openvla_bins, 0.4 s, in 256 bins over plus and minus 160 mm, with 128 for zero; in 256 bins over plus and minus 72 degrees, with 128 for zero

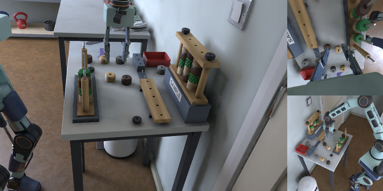R -103 -149 902, -12 82 56, -95 7 -31, 51. Camera 541, 11 -82 -57

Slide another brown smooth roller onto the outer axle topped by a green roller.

152 152 176 128 125 126 95
